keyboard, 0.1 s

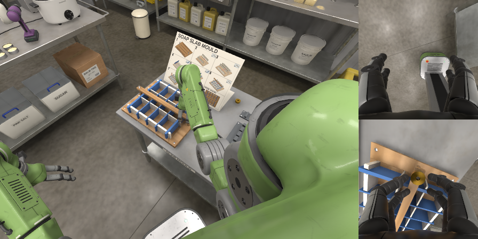R 34 679 494, 0 100 0, -24 0 -97, 39, tips 18 -27 147, 18 28 147, -18 27 147, -18 -27 147. L -467 642 153, 0 100 0, 84 0 55, 126, tips 18 74 147, 18 -74 147, -18 -74 147, -18 74 147. Base. Head -33 55. Camera 770, 0 82 57, 100 0 0

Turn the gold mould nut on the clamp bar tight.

R> s4 q11 x1
